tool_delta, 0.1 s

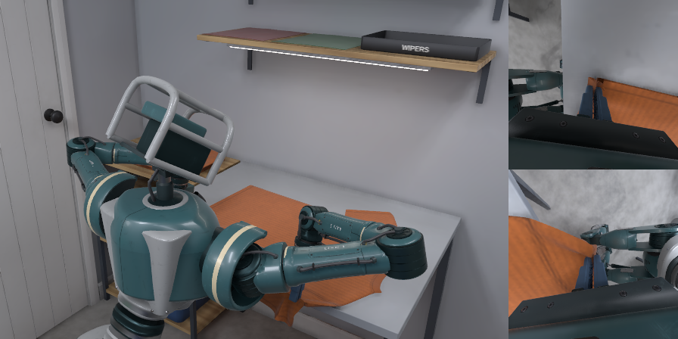R 120 767 1017, -19 95 -23, -60 -30 -74, 5. L -245 767 1403, -10 99 -13, 62 16 77, 4. Base. Camera 1601, 1 38 92, 100 -2 0

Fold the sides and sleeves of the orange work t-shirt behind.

R501522506493500500502 L499480502504500501497 B500500500
